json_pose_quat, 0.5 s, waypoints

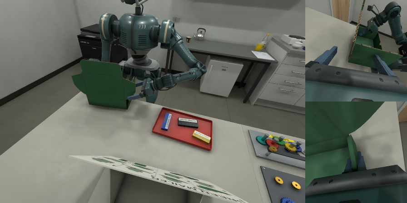R 475 -154 827, 53 7 -84, 12 -99 -1, 9. L 467 118 930, 13 -89 -45, -99 -16 2, 110. Base. Camera 1065 364 1387, -76 -16 -63, -25 97 6
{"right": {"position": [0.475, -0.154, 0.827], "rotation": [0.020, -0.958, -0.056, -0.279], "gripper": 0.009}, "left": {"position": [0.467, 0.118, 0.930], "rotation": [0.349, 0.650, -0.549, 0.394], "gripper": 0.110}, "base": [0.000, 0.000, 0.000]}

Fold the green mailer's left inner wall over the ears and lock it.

{"right": {"position": [0.475, -0.153, 0.819], "rotation": [0.021, -0.954, -0.054, -0.293], "gripper": 0.000}, "left": {"position": [0.460, 0.100, 0.928], "rotation": [0.261, 0.745, -0.433, 0.436], "gripper": 0.109}}
